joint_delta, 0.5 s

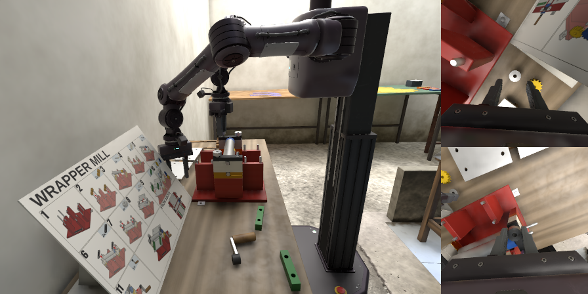R joints 109 1 -114 97 -64 16 -154, 409 55 178, 0 0 -100, -34 -94 0, 25. L joints 91 21 -124 67 -64 12 78, 559 206 59, -5 9 -99, 87 50 0, 46. Torso joints 745. Base. Camera 338 960 440, 8 -94 -34, -100 -7 -4

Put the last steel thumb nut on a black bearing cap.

R499500499500501498500488 L451488491456533489485500 B500500500
